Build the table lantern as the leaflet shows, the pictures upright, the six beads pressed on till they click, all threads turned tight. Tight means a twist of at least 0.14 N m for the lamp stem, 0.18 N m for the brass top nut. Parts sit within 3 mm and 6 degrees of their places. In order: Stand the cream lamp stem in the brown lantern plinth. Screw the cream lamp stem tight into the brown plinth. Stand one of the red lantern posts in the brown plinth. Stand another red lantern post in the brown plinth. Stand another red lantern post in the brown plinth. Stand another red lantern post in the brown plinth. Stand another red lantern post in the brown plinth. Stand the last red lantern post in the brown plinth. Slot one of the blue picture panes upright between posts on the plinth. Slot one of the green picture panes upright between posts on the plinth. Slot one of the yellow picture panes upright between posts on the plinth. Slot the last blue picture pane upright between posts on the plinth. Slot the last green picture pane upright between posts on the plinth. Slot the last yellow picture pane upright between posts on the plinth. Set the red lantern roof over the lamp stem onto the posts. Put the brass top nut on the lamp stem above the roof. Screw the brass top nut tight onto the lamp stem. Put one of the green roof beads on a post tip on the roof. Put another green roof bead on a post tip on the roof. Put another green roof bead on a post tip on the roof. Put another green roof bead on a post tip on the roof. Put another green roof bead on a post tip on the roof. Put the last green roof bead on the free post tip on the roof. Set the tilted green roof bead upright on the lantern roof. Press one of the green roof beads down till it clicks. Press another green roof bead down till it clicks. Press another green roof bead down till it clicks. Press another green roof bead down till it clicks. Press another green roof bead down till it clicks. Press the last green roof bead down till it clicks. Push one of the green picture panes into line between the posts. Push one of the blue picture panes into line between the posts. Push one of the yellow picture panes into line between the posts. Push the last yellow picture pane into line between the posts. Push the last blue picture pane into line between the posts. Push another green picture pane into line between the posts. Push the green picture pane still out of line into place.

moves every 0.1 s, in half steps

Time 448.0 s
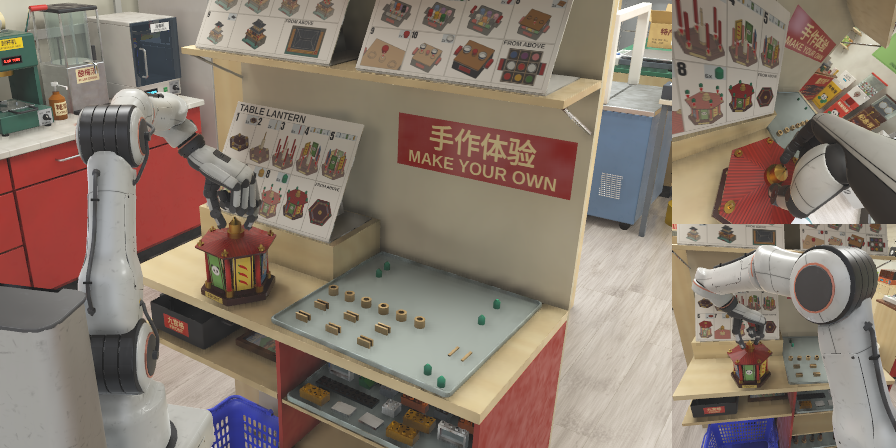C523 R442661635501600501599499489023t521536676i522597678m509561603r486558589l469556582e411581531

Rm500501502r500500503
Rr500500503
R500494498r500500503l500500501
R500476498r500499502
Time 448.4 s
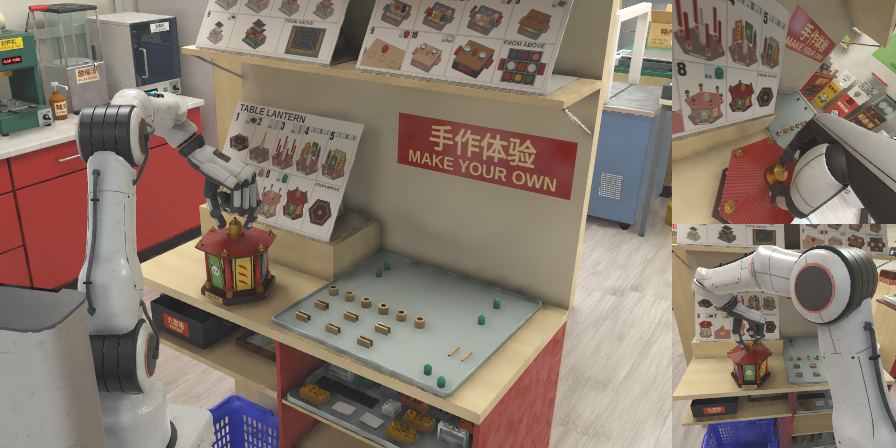C523 R442661635501600501599499489023t521536676i522597678m509562605r486558593l470555584e411581531

R501456496
R505438495
R515438495t500502501i499497500
R539466487t501508500i500491500
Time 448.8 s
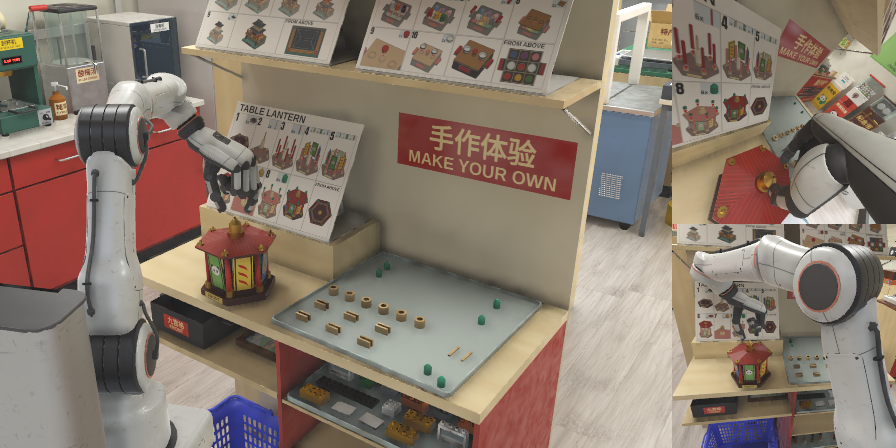C523 R444649634501600501599499489022t521536676i522597678m509562605r486557594l470555585e412580529

R565500478t501501500i500499500
R585520471500498500500t501509498i501491498m500500499r500501498l501500498
R595526469t500502500i500496500m500500501r499500500l501500500
R600528466t500502501r500500501
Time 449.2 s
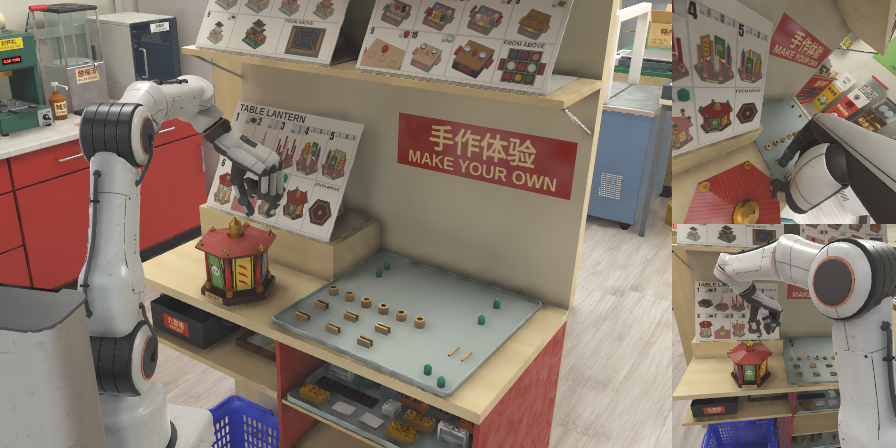C523 R461652629500600500600500490010t522544676i522588677m509562605r486557593l470555584e416579525

R600530466500500500500t499501501i499499501r500500501l500500501
R600532466t500504500i500498500
R600530468502498498500t500509497i501490497m500500498r500500498l500500499
R600530466t501517495i503482494m500499495r500500496l501500496
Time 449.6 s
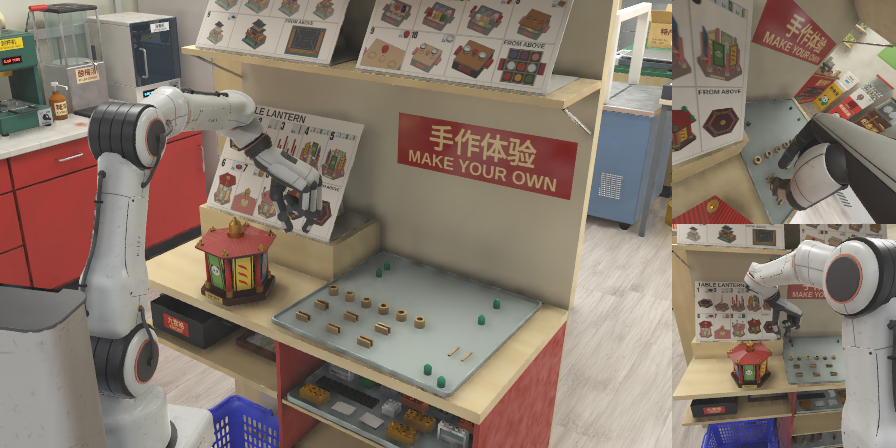C523 R483659623499600500600501491004t522548676i522584677m509562605r486557593l470555585e421578523

R600530466t500499501i500502501m499500500r500500501l501500500
R598530467500500498500m500500502l500500502
R600532468i498510503l500500502
R600532468500500498500m500500501
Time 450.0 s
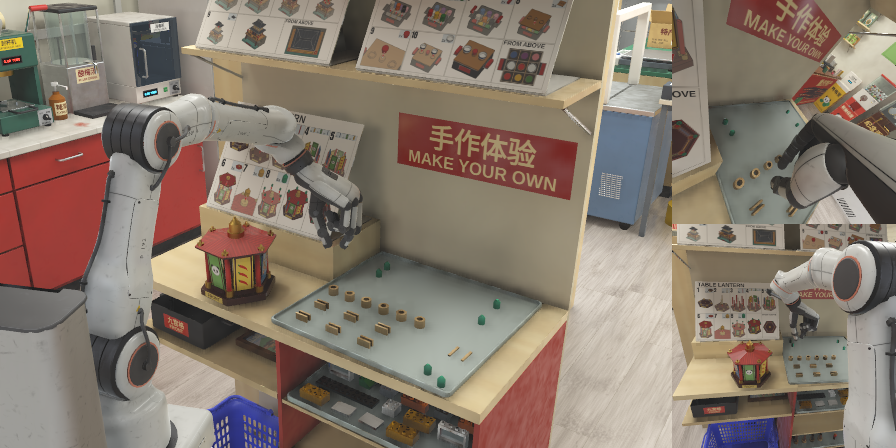C523 R504666616499600500600501492005t522547677i522585678m509562605r486557594l470555585e427579523

R600530468500498498500
R600530466
R600530468
R600532468
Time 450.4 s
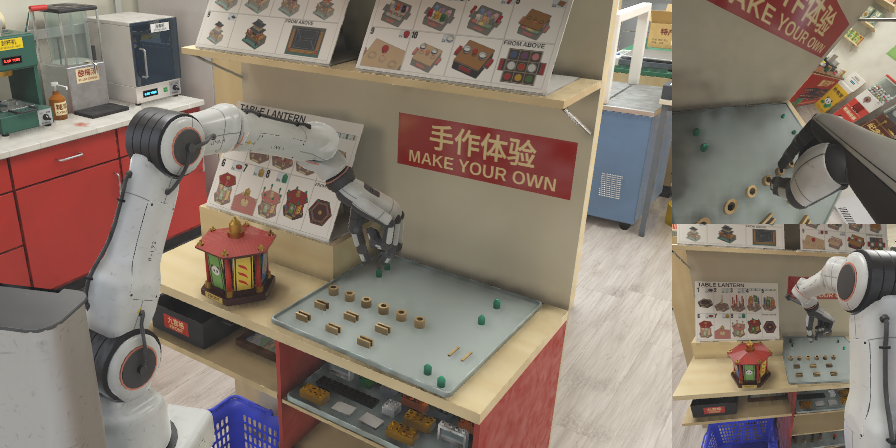C523 R527673609499600500600501493006t522547677i522586678m509562606r486557594l470555585e435582526

R598532467
R600530468501498496500
R599530470
R600530468
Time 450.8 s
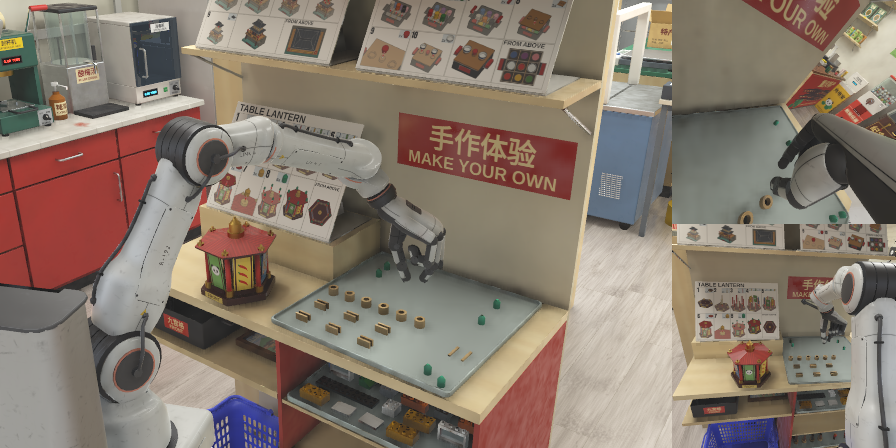C523 R548680603499600499600501494006t522547677i522586678m509562606r486557594l470555585e446587529

R600530468502500498500
R598530467
R595530469
R586526473501498496500
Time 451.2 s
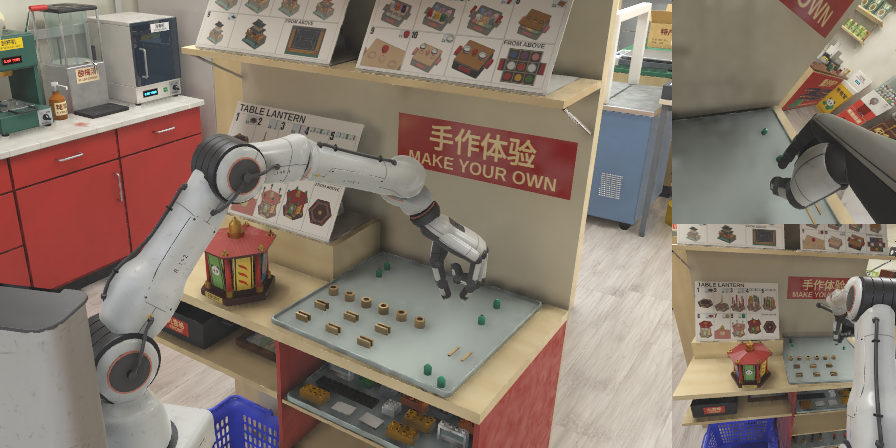C523 R570687596498600500600502494006t522547677i522586678m509562606r486557594l470555585e459596531

R572524477
R544520484
R520516493
R506508499
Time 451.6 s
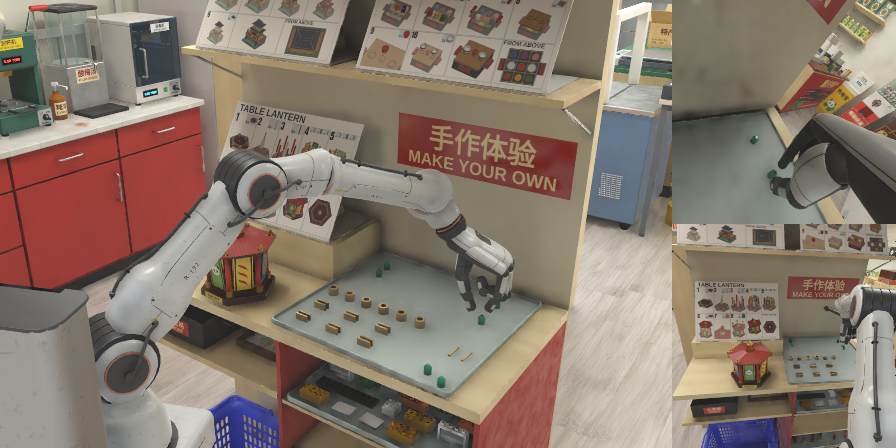C523 R581692593499600500600501495006t522547677i522586678m509562606r486557594l470555585e466602532

R500504498
hold
hold
R498496500500500500500
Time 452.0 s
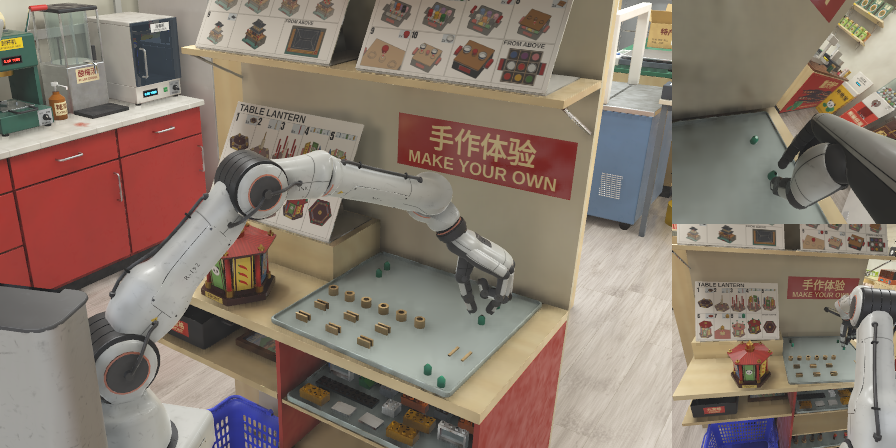C523 R582693592500600500600500495006t522547677i522586678m509562606r486557594l470555585e466602532

hold
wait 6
R496496499
hold
hold
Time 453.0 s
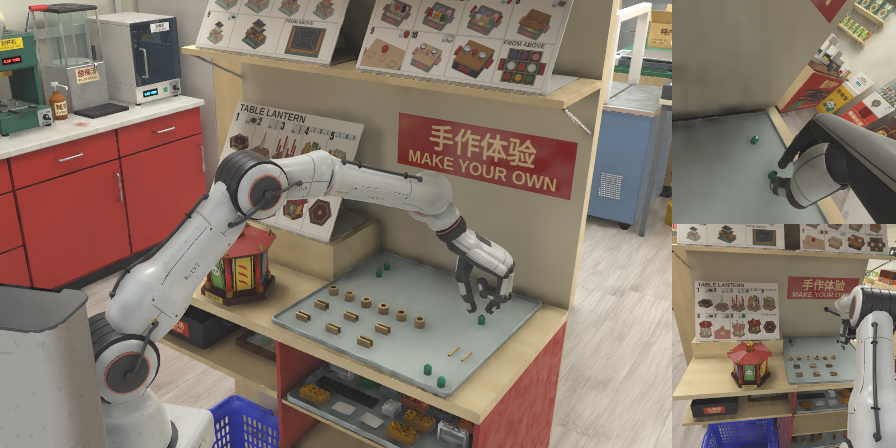C523 R581693593500600500600500495006t522547677i522586678m509562606r486557594l470555585e466602532

hold
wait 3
R500508498
R503522496
R500526498
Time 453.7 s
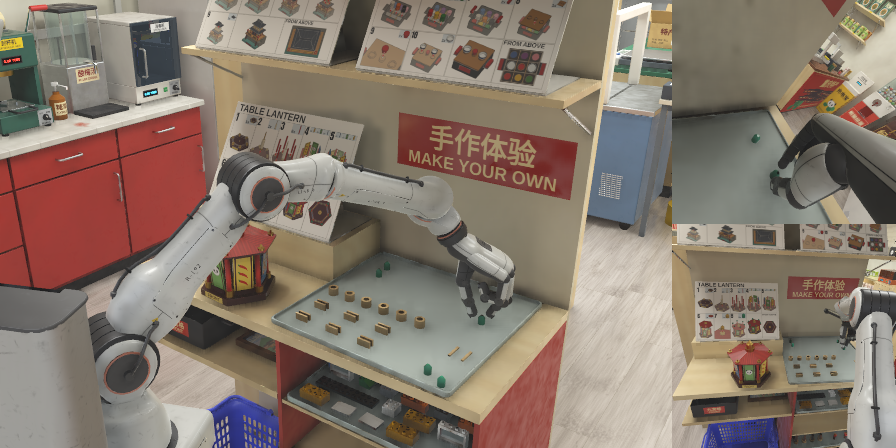C523 R582696593500600500600500495006t522547677i522586678m509562606r486557594l470555585e467603533

R498522498
R496512499
hold
hold
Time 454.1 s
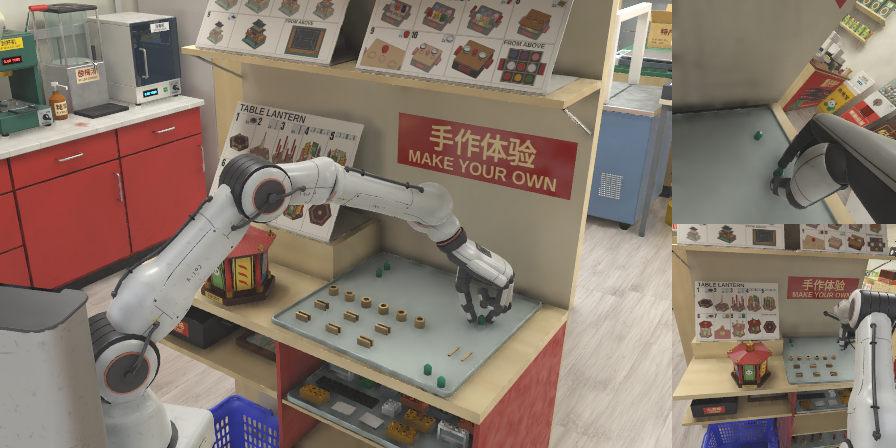C523 R582699593500600500600500495006t522547677i522586678m509562606r486557594l470555585e468604533

Rt499504500i500497500
R498498498t500506500i501495500
Rt500506500i501494500
Rt500503499i500497499
Rt501508497i501493497m500500497r500500497l500500498
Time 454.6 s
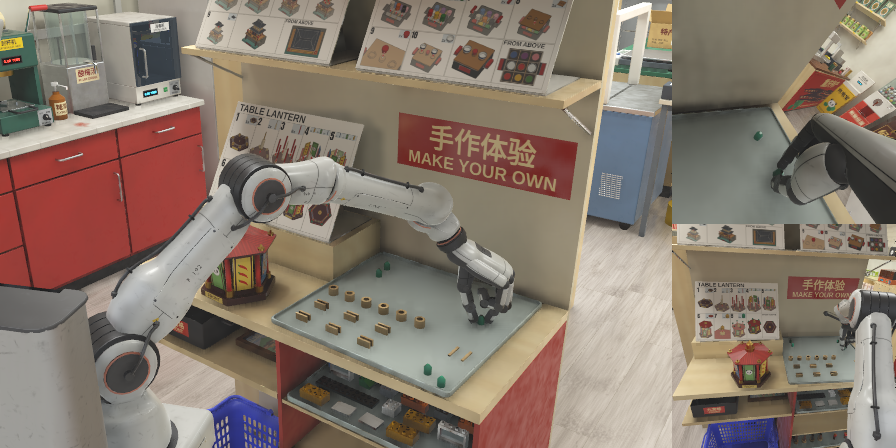C523 R582698593500600500600500495002t521549677i522583679m509562606r486557594l470555585e468604533

Rt501513496i502489496m500499495r500500496l501500496
R498494498t501513496i502488496r500500496l501501496
R498484498t501513496i502488496m500500495r500500496l501501496
R498472500m500500495r500500496l501501496
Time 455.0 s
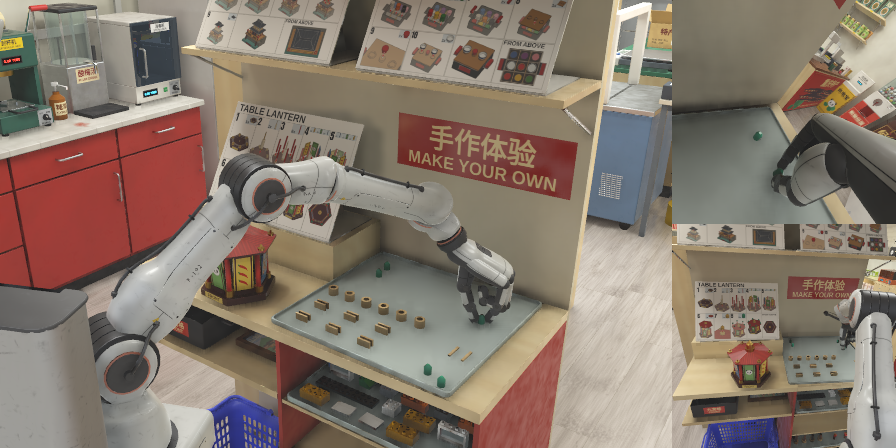C523 R582698592500600500600500495000t521551677i523583678m509562600r486557589l470556580e468604533

R498468500m500500496r500501496
R496472499m500500496r500501496l500501497
R496482499m500500496r499501496l500501497
Rm500500496r499501496l500501497
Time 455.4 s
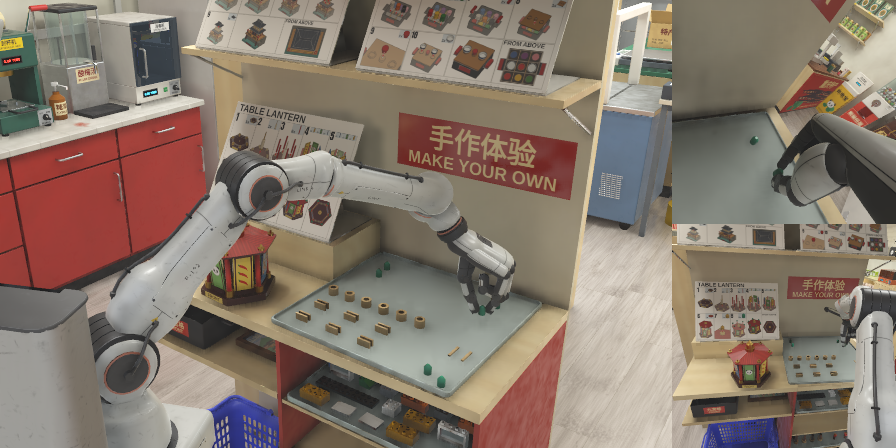C523 R582692593500600500600500495000t521551676i523583678m509562595r486558584l470558575e467602532

R498496498m500500496l500501497
Rm500501496r500502498l500501498
hold
Rt502512496m500501498r500502499
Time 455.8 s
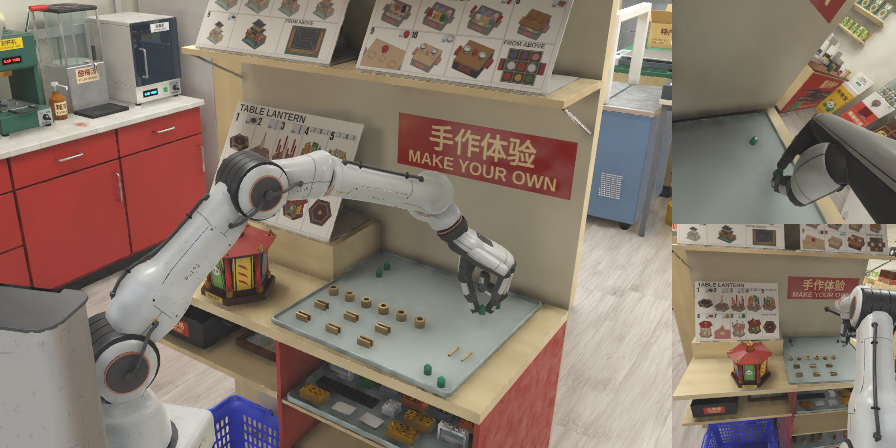C523 R582692593500600500600500495001t521551676i523583678m509563590r486559580l469559573e467602532

R493492503
R486484508
R468478518
R443476534
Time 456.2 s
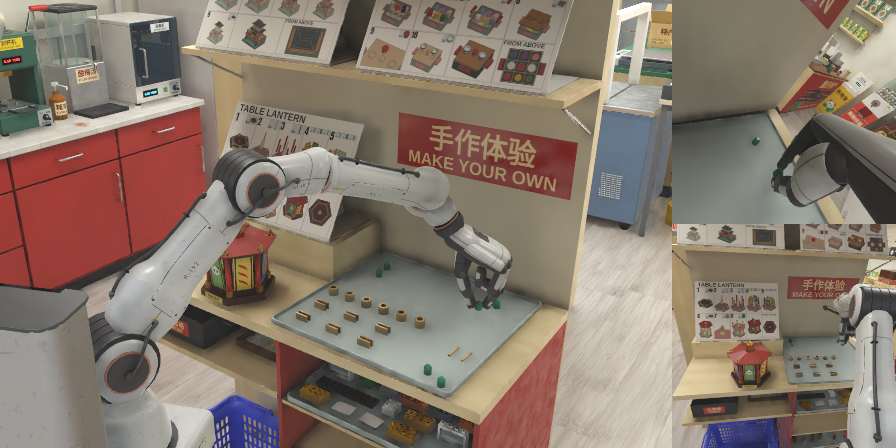C523 R579690595500600500600500495001t522551676i523583678m509564589r486560580l469559573e464601532

R423478551
R414476559498500500500
R412476559498500500500
R408476558
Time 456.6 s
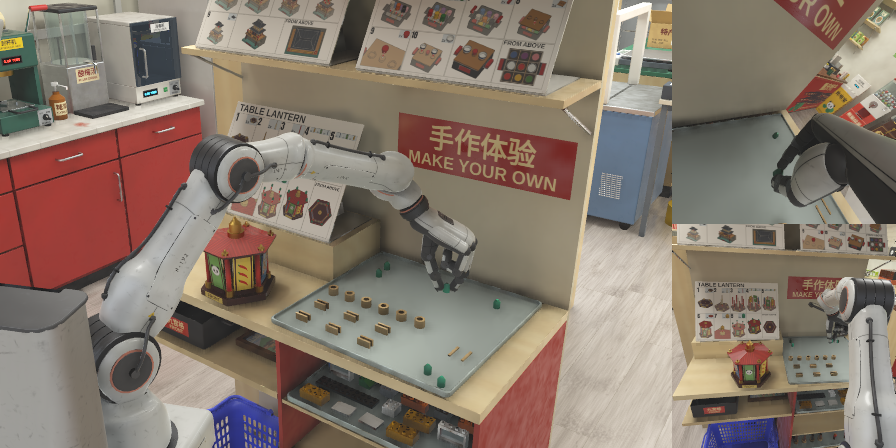C523 R561685607501600500600499495001t522551676i523583678m509564589r486560580l469559573e455595535

R408478558
R407476560
R406476558498500502500
R406476556
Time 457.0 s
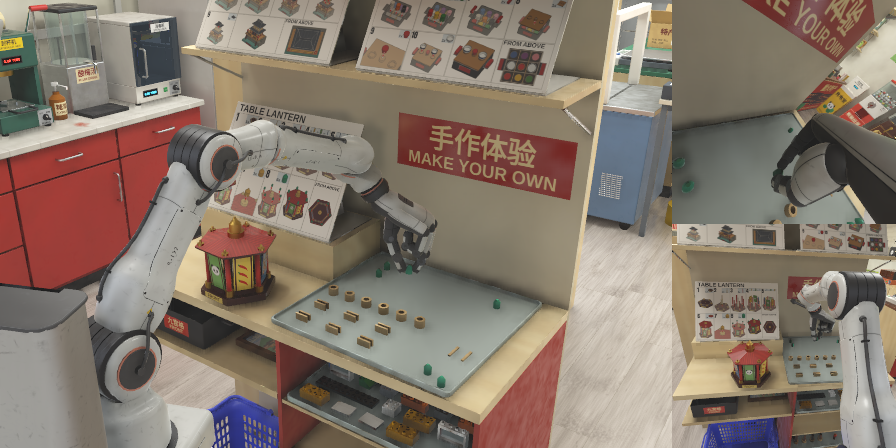C523 R541680620501600499600499495001t522551676i523583678m509564589r486560580l469559573e446592538

R405478553
R405476551
R402476547500500500500
R400476544
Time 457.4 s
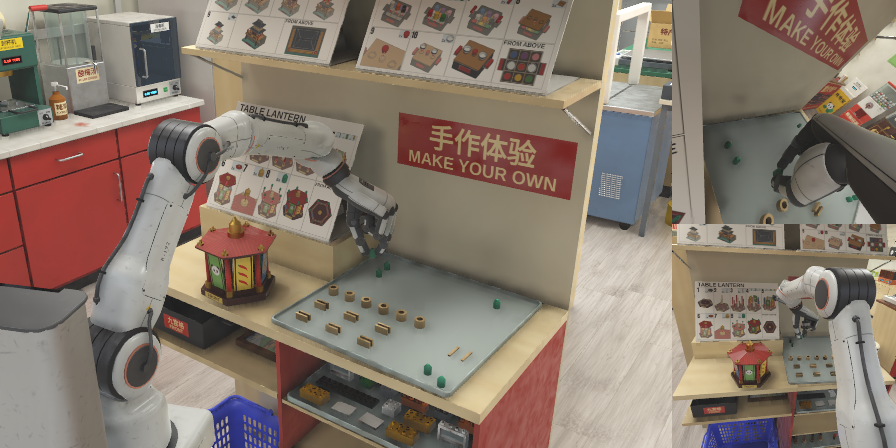C523 R520676631502600499600498494001t522551676i523583678m509564589r486560580l469559573e437590540

R400478542498500502500
R399476542
R399478538
R400476534
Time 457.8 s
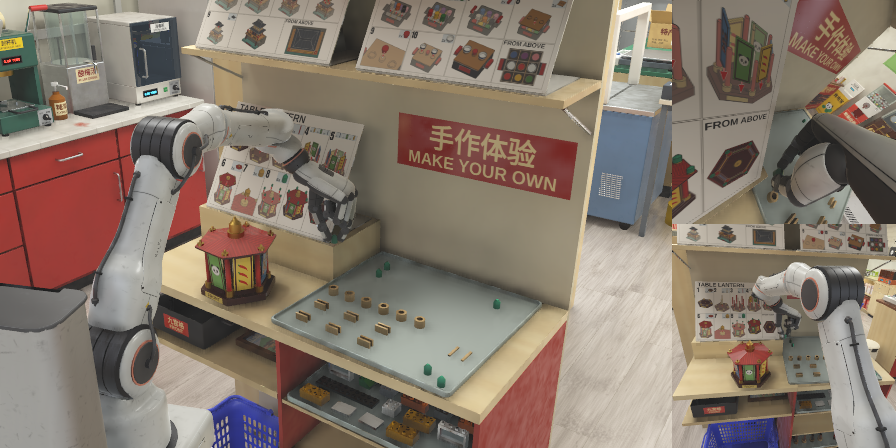C523 R498671641502600498600498494001t522551676i523583678m509564589r486560580l469559573e429589543

R398478532
R396478531498498500500
R395478529
R395478527
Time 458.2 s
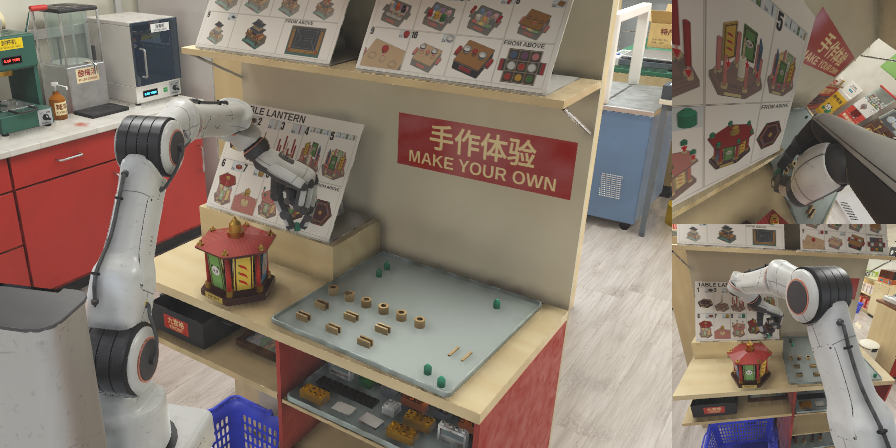C523 R475666648503600498600497495001t522551676i523583678m509564589r486560580l469559573e421589545

R397478528
R397478528
R405480527
R423484520498500502500
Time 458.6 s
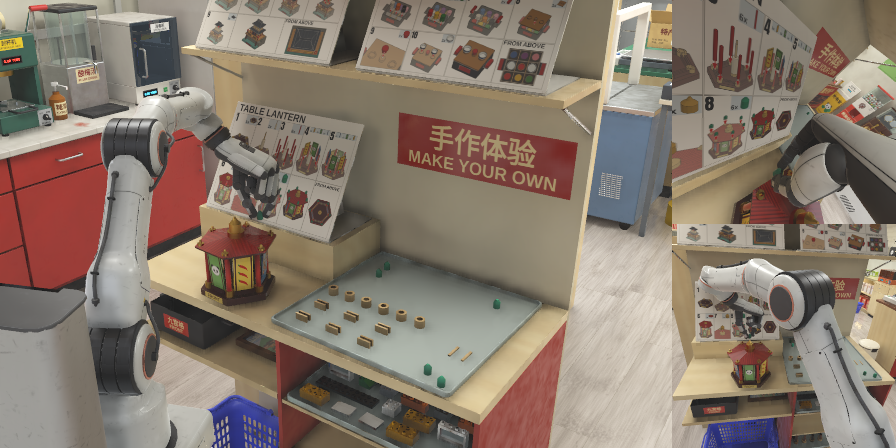C523 R452661654503600498600497495001t522551676i523583678m509564589r486560580l469559573e414592549

R449492513
R477506506500500502500
R496512501
R500508498
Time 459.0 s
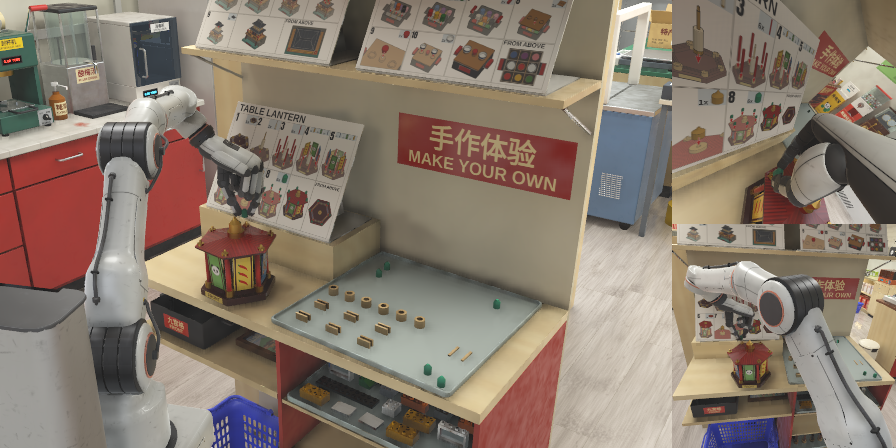C523 R445662656503600497600497495001t522551676i523583678m509564589r486560580l469559573e411594551

R500502498
hold
hold
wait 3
R505500497
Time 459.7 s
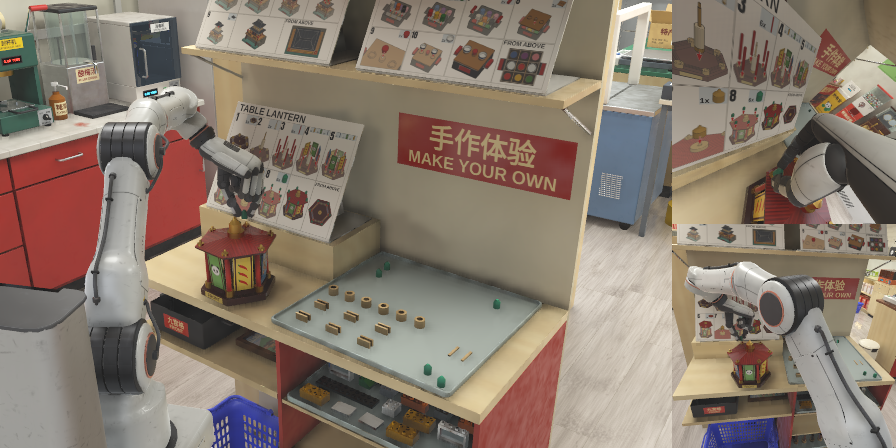C523 R445663656502600497600497495001t522551676i523583678m509564589r486560580l469559573e412594551

hold
hold
hold
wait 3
R503500496
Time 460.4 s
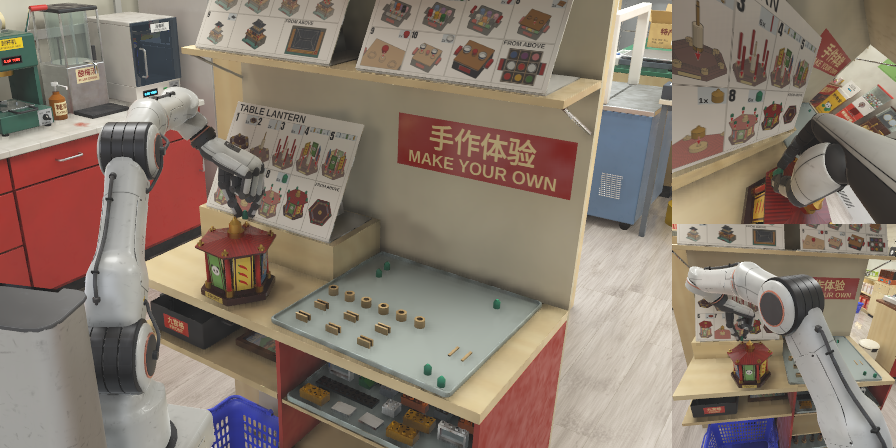C523 R445663656502600497600497495001t522551676i523583678m509564589r486560580l469559573e412594551

R503502496
R503504496t503512497r499501499
R503506496
R501508496
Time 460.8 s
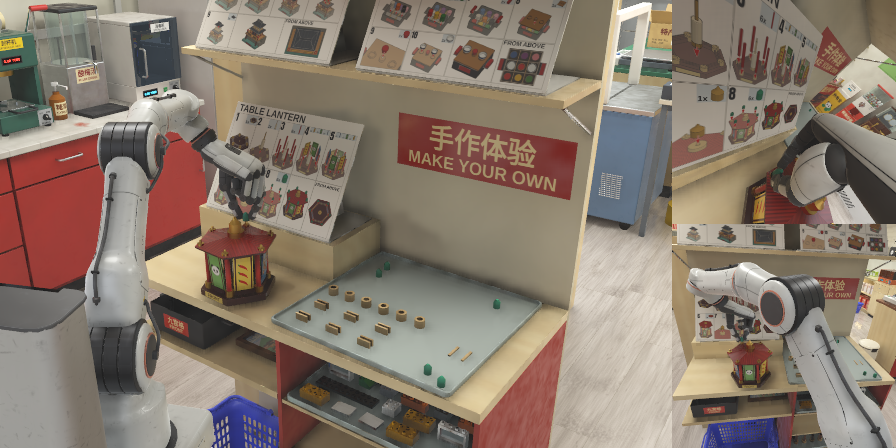C523 R446664656502600497600497495002t523551677i523582678m509564589r485561580l469559572e412593551

R500508498
R500508498
R500508498
R500506498
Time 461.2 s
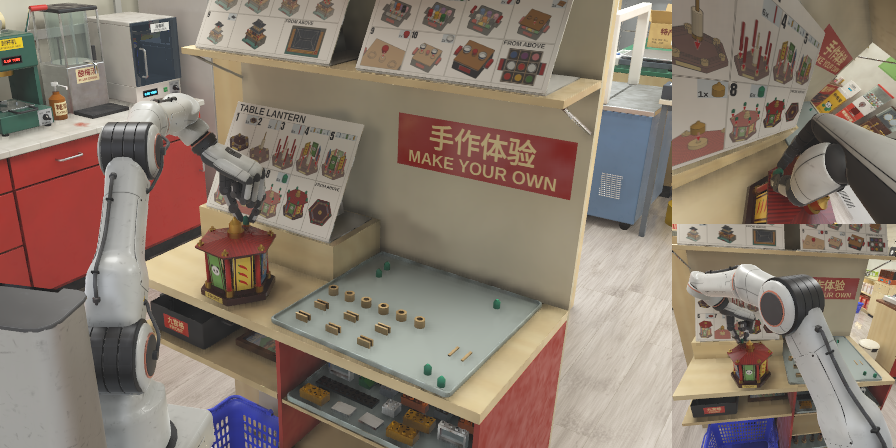C523 R446666656502600497600497495001t523551677i523583678m509564589r485561580l469559572e412594551

hold
hold
R500498498
hold
hold
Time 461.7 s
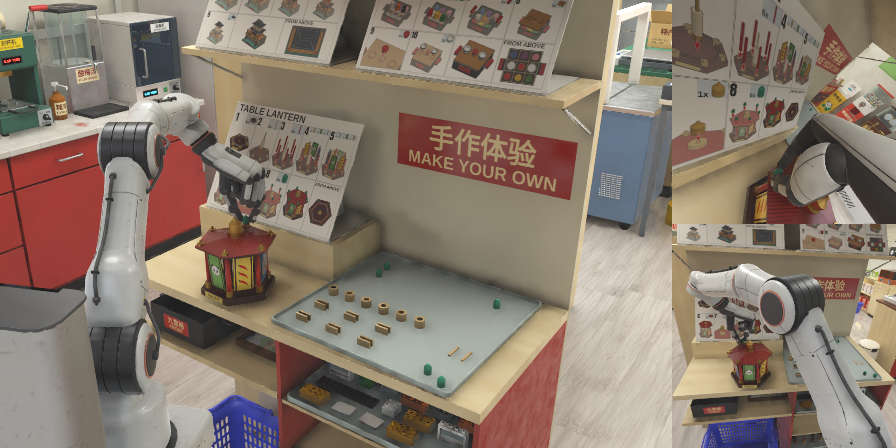C523 R446666656502600497600497495001t523551677i523583678m509564589r485561580l469559572e412594551

hold
Rt500507498i501492498
Rt500501500i500499500
Rt500499500i500501500
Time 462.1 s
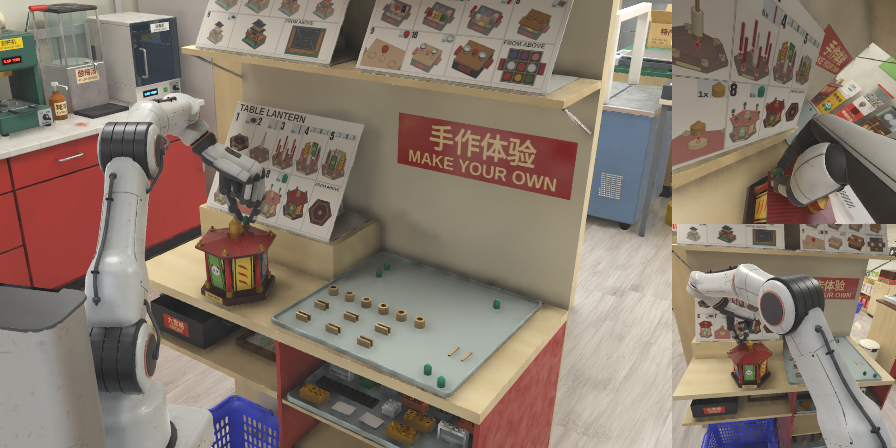C523 R446666656502600497600497495002t523550677i523584679m509564589r485561580l469559572e412594551

Rt500498500i500501500
Rt500498500i500501500
Rt501498500i500502500
Rt500496500i499505499m500498504r501498503l500498503
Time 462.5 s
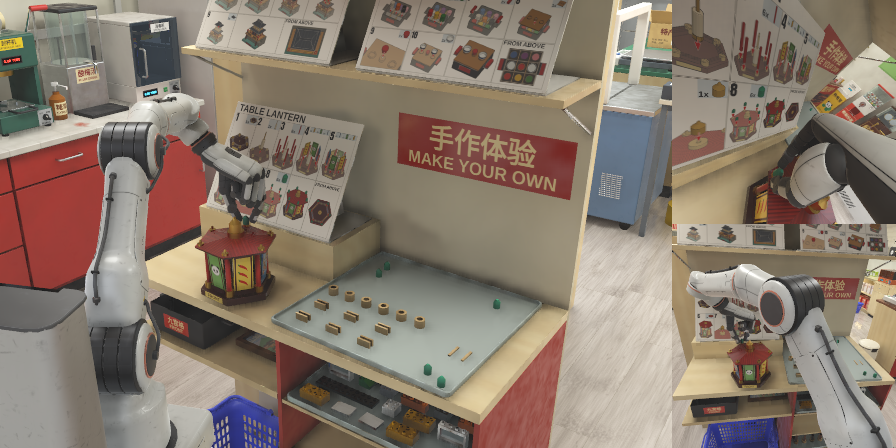C523 R446666656502600497600497495006t523548677i523585679m509564589r485561580l469559572e412594551

Rm500499506r501496505l500496504
Rt499497500i499502500m500497508r501498508l500498507
Rt499499500m500500509r500499506
Rl501500503
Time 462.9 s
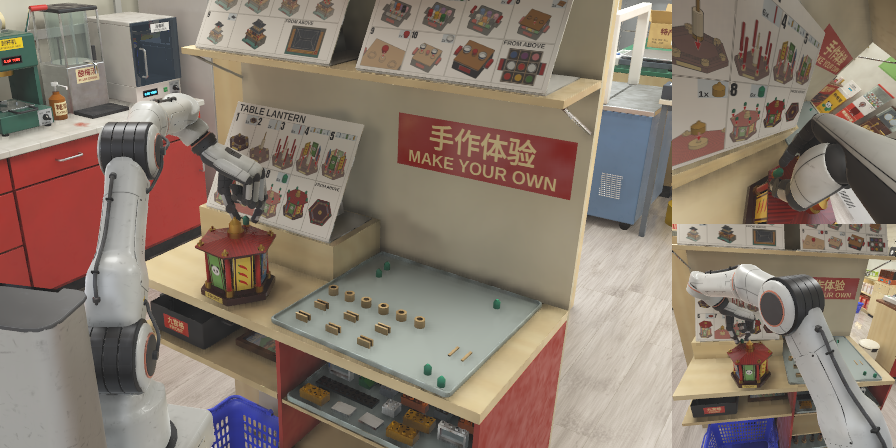C523 R445666656502600497600497495010t522544677i522590678m509560598r487558588l469556579e412594551

Rm499502505r499500503l501500502
Rm499500503r499500503l501500502
Rm500500503r500500503l501500502
Rm500500503r500500503l500500503
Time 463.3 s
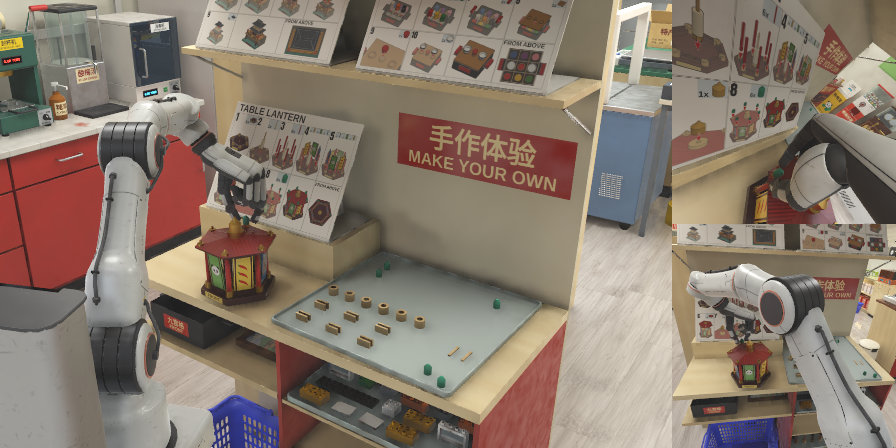C523 R446666656502600497600497495011t522544677i522589678m509562604r486557592l470556582e412594551

R502492498l500500502
R500474498
R503458494t500502500i500498500
R511452486t500506499i501494499m500500498r500500499l501500499
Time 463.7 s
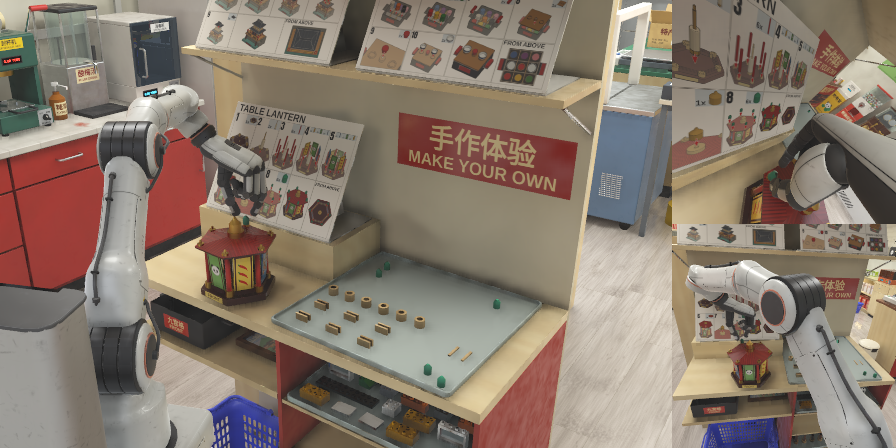C523 R446660655503600497600497495009t522545677i522588678m509562605r486557593l469556584e412593551

R526462472t500502500i500498500m499500500r500500501l501500501
R544488451500502500500m500500501r500500501
R559512434500504500500m500500501
R569522423502504500500
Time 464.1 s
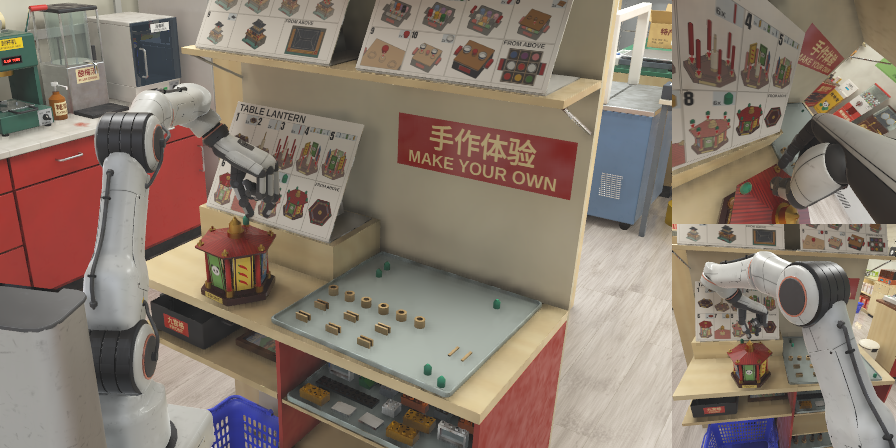C523 R456659644502600497600498493007t522547677i522586678m509562606r486557594l470556585e415587542

R570522422502504500500
R570520420500504500500
R570522422500504500500
R570522422500504500500
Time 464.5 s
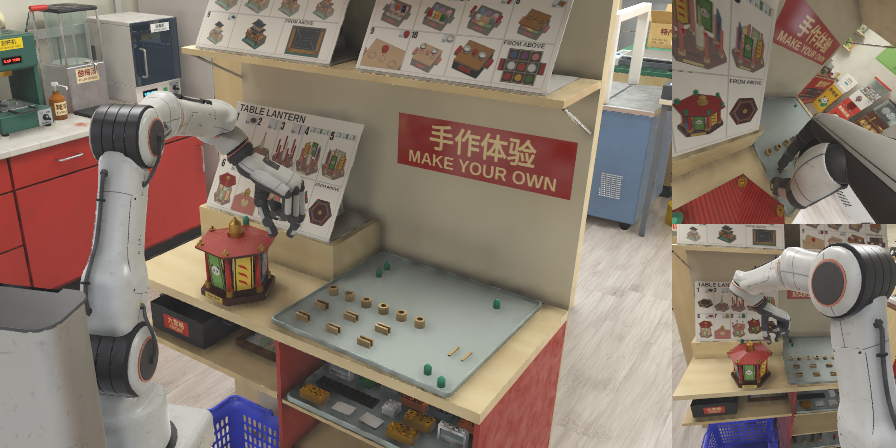C523 R472665627501600499600499491007t522546677i522586678m509562606r486557594l470556585e418580528

R570522422498504500500
R570522422498504500500
R570522422500504498500
R570522422500504498500
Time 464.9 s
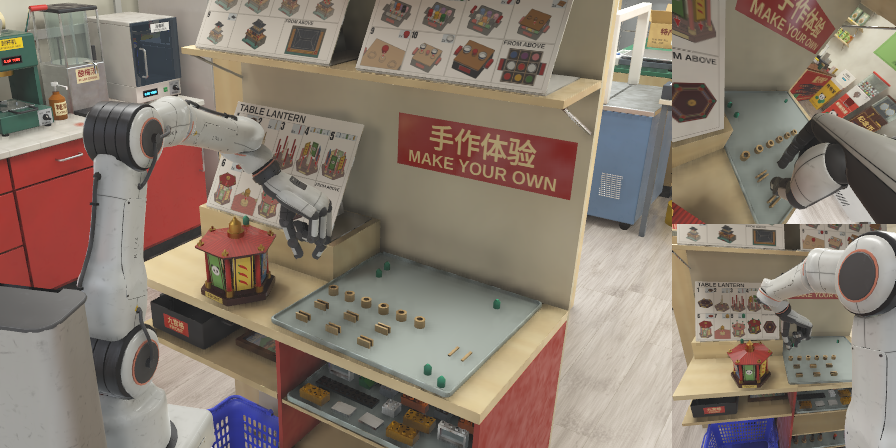C523 R488670610501600499599499488007t522546677i522586678m509562606r486557594l470556585e420577518

R570522422500504498500
R569520423500504498500
R570520422500504500500
R570522422500504500500
